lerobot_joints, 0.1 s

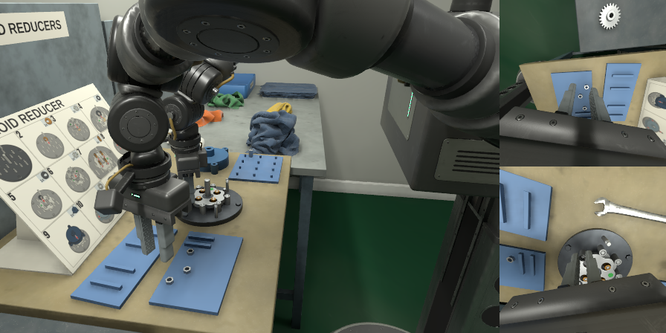R joints 101 -18 -125 58 -61 29 -36, 573 58 898, 0 0 -100, 43 -90 0, 13. L joints 117 40 -126 105 -67 15 45, 520 330 968, 0 0 -100, 96 -29 0, 26. Torso joints 721. Base. Camera 300 713 1306, 17 -89 -43, -98 -19 0
{"right_j1.pos": 101.2, "right_j2.pos": -17.6, "right_j3.pos": -125.2, "right_j4.pos": 58.1, "right_j5.pos": -61.2, "right_j6.pos": 28.6, "right_j7.pos": -35.6, "right_grip.pos": 12, "left_j1.pos": 116.9, "left_j2.pos": 39.6, "left_j3.pos": -126.3, "left_j4.pos": 104.6, "left_j5.pos": -67.4, "left_j6.pos": 15.0, "left_j7.pos": 45.0, "left_grip.pos": 24, "t1.pos": 721.3, "forward.pos": 0.0, "left.pos": 0.0, "turn_left.pos": 0.0}

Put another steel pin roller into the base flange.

{"right_j1.pos": 100.7, "right_j2.pos": -17.6, "right_j3.pos": -124.7, "right_j4.pos": 57.7, "right_j5.pos": -61.7, "right_j6.pos": 28.1, "right_j7.pos": -36.1, "right_grip.pos": 6, "left_j1.pos": 116.9, "left_j2.pos": 39.6, "left_j3.pos": -126.3, "left_j4.pos": 104.5, "left_j5.pos": -67.4, "left_j6.pos": 15.1, "left_j7.pos": 44.9, "left_grip.pos": 24, "t1.pos": 721.1, "forward.pos": 0.0, "left.pos": 0.0, "turn_left.pos": 0.0}
